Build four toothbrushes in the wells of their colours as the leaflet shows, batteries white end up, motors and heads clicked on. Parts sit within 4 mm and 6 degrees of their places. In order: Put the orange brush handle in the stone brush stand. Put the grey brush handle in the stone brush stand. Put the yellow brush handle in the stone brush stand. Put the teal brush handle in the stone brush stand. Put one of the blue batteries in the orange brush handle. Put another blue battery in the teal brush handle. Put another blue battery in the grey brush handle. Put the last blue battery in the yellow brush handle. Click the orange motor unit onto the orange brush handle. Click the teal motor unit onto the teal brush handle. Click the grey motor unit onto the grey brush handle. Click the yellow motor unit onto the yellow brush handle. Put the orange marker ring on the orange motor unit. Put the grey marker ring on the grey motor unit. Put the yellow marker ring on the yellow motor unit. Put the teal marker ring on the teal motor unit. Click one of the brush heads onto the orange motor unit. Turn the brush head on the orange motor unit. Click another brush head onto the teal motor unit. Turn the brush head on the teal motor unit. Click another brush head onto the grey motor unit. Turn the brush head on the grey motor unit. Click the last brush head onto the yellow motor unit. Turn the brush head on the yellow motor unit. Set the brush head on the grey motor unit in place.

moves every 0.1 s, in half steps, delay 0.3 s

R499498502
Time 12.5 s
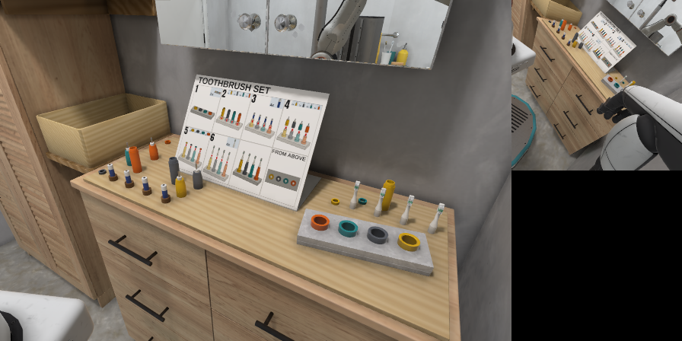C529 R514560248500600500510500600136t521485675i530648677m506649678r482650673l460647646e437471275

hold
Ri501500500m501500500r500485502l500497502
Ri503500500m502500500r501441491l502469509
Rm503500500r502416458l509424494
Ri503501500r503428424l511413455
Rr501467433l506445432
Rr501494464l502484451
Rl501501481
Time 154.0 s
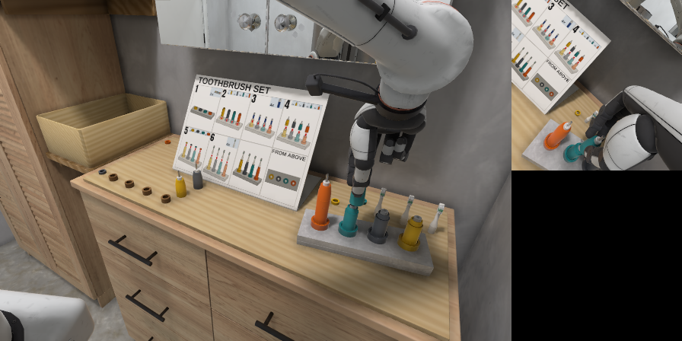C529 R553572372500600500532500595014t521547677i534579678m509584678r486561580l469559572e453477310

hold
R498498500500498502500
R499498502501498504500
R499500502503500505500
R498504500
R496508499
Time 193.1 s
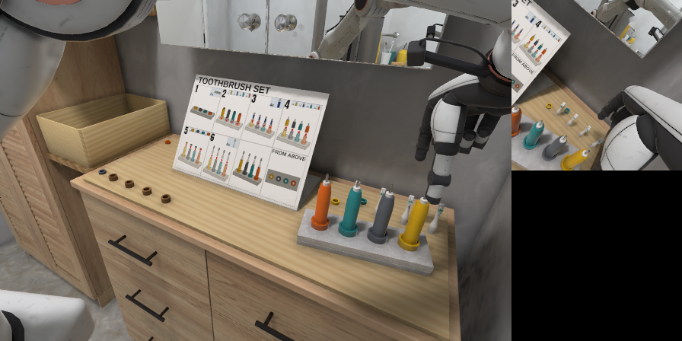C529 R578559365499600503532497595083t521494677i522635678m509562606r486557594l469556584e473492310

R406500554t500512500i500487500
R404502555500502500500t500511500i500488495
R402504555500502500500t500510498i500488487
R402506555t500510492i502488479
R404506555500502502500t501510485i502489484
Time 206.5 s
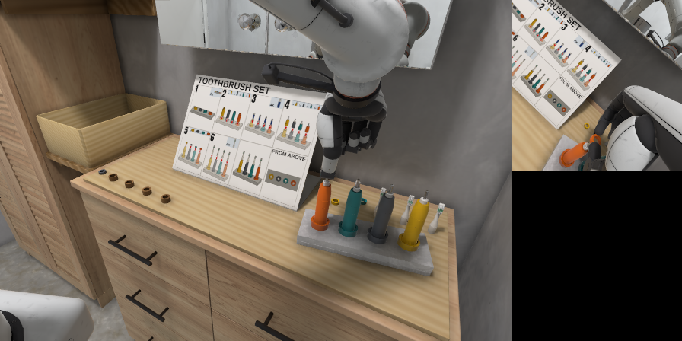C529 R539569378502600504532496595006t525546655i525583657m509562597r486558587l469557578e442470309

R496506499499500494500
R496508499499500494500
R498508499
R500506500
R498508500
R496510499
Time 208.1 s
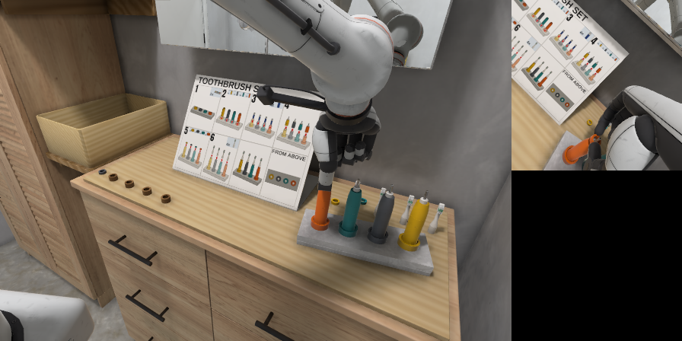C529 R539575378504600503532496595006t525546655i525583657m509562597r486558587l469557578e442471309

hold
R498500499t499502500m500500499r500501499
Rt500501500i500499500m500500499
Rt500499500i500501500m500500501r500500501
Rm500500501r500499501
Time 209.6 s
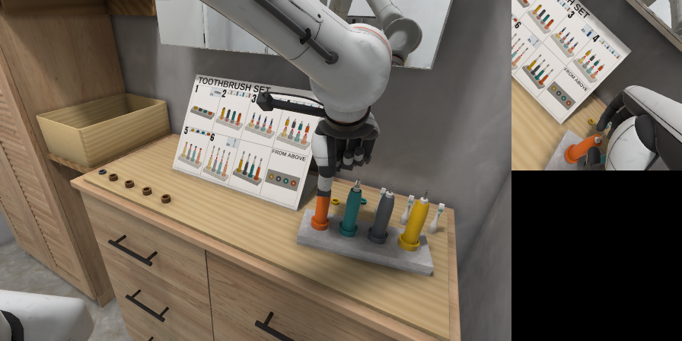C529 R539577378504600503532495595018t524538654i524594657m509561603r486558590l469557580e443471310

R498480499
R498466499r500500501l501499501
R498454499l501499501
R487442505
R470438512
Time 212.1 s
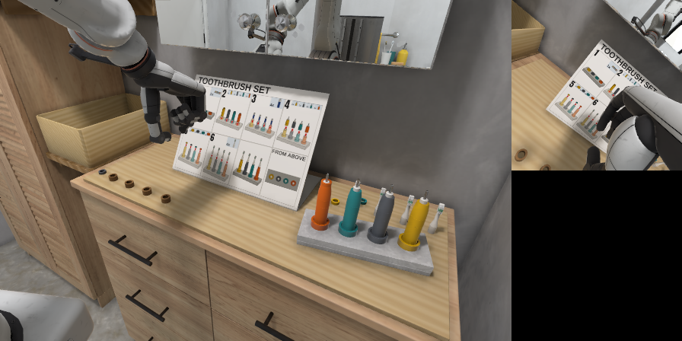C529 R452568413505600503547495588018t524538654i524594657m509562605r486557594l470556584e407463291

R404524538500502502500
R404526538
R406528538
R405532540501498504500
R407536540
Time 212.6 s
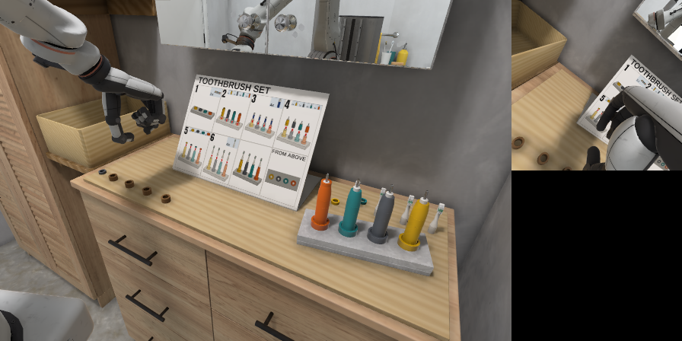C529 R426574424504600502549496587018t524538654i524594657m509562605r486557594l470556584e409463301

R410542537
R419554532502496501500
R427568529
R446578522501498504500
R465580515
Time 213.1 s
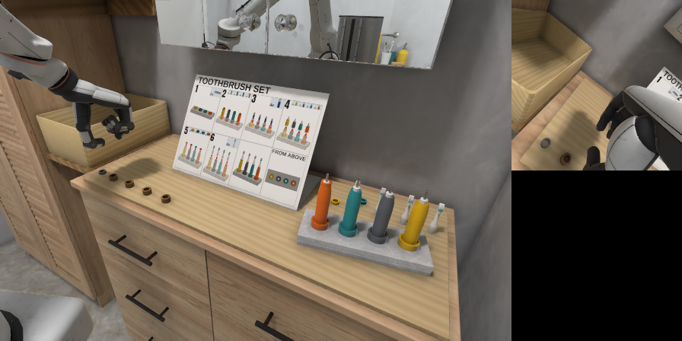C529 R398585437503600502549496587018t524538654i524594657m509562605r486557594l470556584e403467321

R483568506
R496548501
R502524500
hold
R503498497
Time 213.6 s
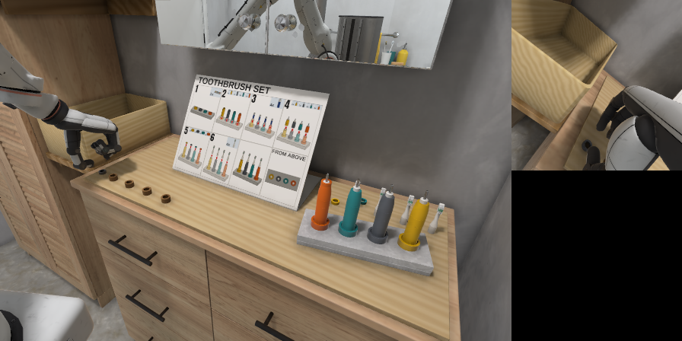C529 R386604442503600502548497588018t524538654i524594657m509562605r486557594l470556584e397473334

hold
hold
hold
hold
R505498497
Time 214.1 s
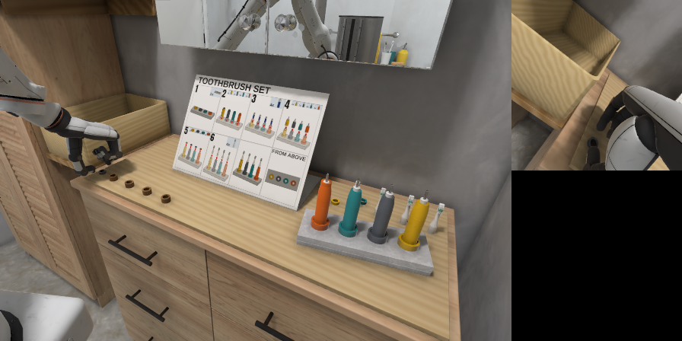C529 R387607442502600503548497588018t524538654i524594657m509562605r486557594l470556584e396474336

hold
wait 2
R504500499
R504502499502502500500
R504504499
R501506498
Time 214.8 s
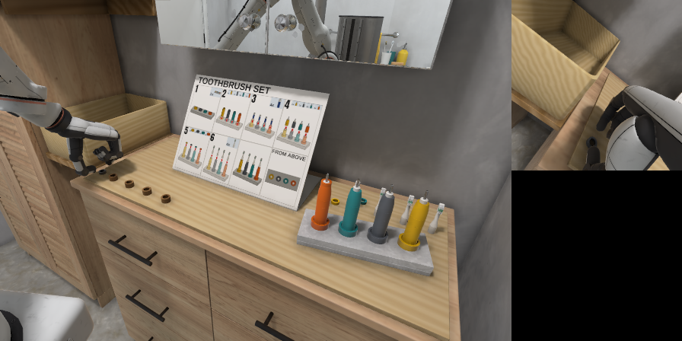C529 R387607441502600503548497588018t524538654i524594657m509562605r486557594l470556584e396473336

R501508498
R501508498
R501508498
R501508498
R501508498
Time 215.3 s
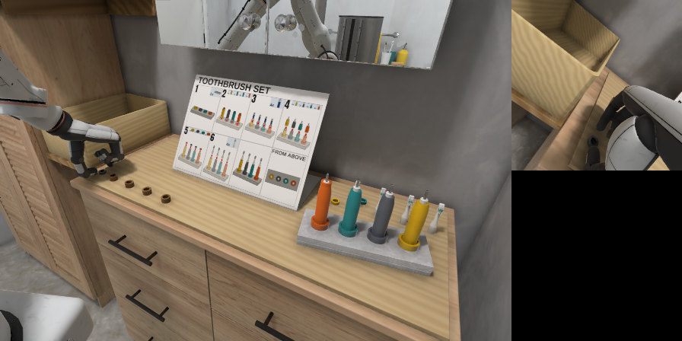C529 R387609442502600504548496587018t524538654i524594657m509562605r486557594l470556584e396474337

R502506500
R502504500
R501498498
Rt500501501
hold
hold
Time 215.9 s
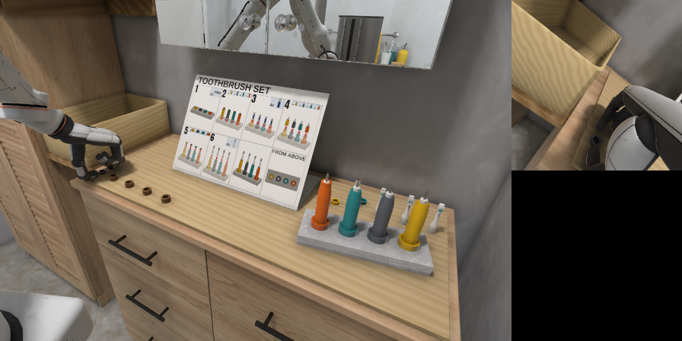C529 R387611442502600504548496587018t524538654i524594657m509562605r486557594l470556584e396475339

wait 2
Rt500505500i500495500
hold
Ri500494500
Ri501494500
Rt500502500i501494500
Rt500502500i501494500
Rt500503500i501494500
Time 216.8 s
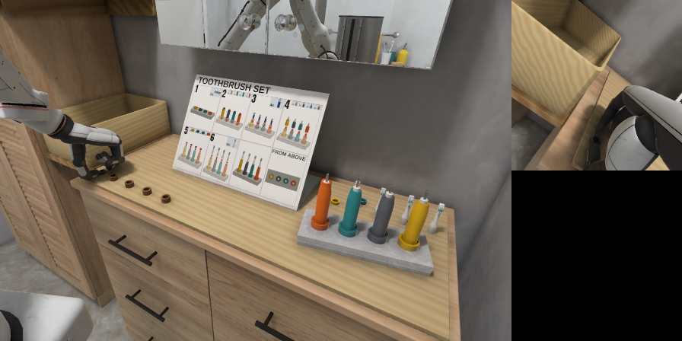C529 R387611442502600504548496587011t524543655i525589657m509562605r486557594l470556584e396475338

Rt500504500i500494500
Rt500501499i500498499r500500499
R500500498i500498498m500500497r500500496l500500498
Rm500499495l500500496
Rt501504499i501497499r500500496
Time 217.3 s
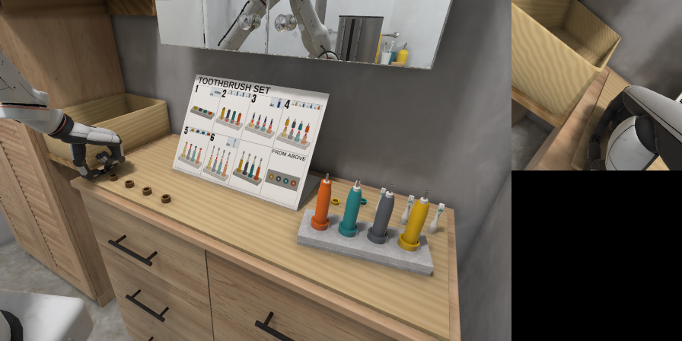C529 R388611442502600504548496587006t524545655i525583658m509562605r486557594l470556584e396475338

Rm500500496r500501496l501501497
hold
Rt500503499i500497499m500501497r500501497l500501498
R501494498
R501486498
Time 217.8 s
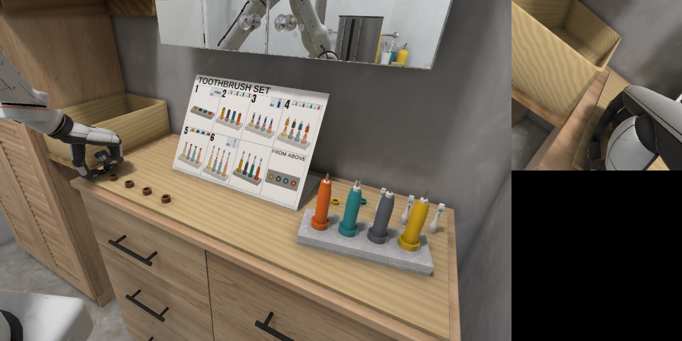C529 R387611442502600504548496587005t524546655i526583657m509561599r486558588l470556580e396475339

R503470497
R506452499
R511432495
R520412491
R535400483
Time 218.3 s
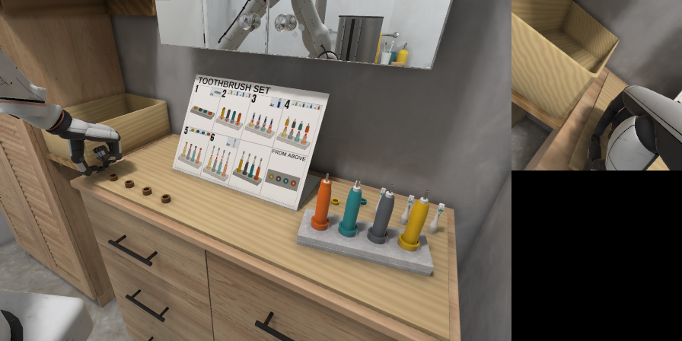C529 R388607441502600504548496587005t524546655i525583657m509562597r486558586l469557578e396474336

R554402476
R571416470
R586432464
R596448462
R601462458
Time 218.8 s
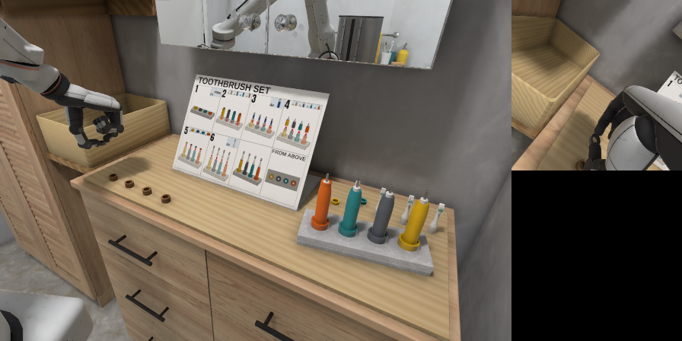C529 R397583438502600504548495587005t524546655i525582657m509562597r486558586l469557578e403467320

R605470457498498499500
R605476457
R605480457
R607482457500500498500
R605482457500498498500
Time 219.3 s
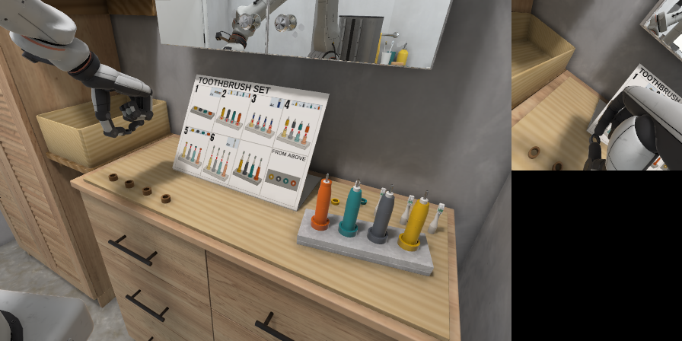C529 R422572427502600504547496588005t524546655i525582657m509562597r486558586l469557578e409463302

R607484457500496498500
R605488457500496498500
R607490457500496498500
R605490457500496498500
R605492457498494499500
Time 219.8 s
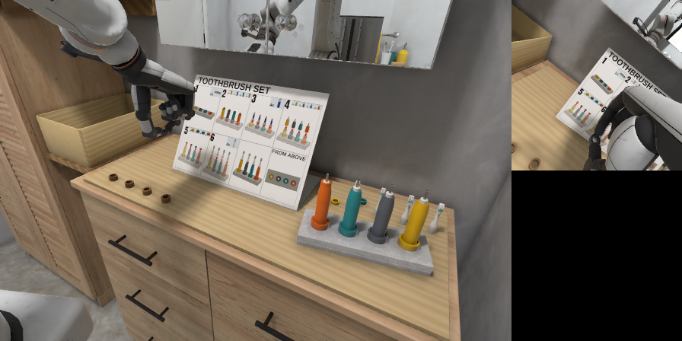C529 R451567415501600504545496589005t524546655i525582657m509562597r486558586l469557578e407463292

R607492457500494498500
R607494459500494498500
R607496457499494496500
R605496457
R603496460500496498500
